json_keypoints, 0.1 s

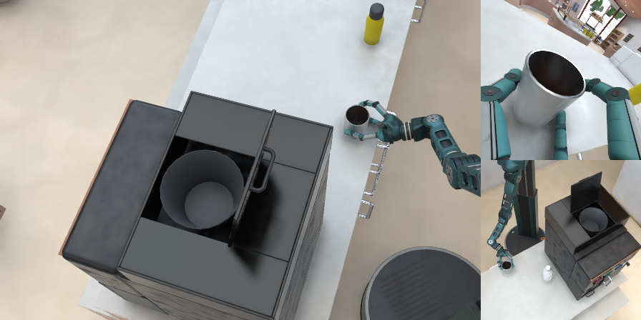R 614 28 55, 87 38 -31, 40 -92 0, 88, tips 0 -76 153, 35 20 153, -35 20 153. Camera -115 652 1828, 40 -10 -91, -44 -89 -10
{"arm": {"points": [509.9, -17.8, 92.0, 592.7, 77.4, 54.6, 636.0, -21.7, 54.5], "thumb": [0.0, -76.3, 152.6], "index": [35.0, 20.2, 152.8], "middle": [-35.2, 20.3, 152.8]}}

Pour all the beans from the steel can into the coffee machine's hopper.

{"arm": {"points": [509.9, -17.8, 92.0, 593.8, 74.7, 54.5, 634.7, -18.7, 54.4], "thumb": [0.0, -76.1, 152.7], "index": [30.0, 17.2, 152.8], "middle": [-32.7, 18.8, 152.3]}}
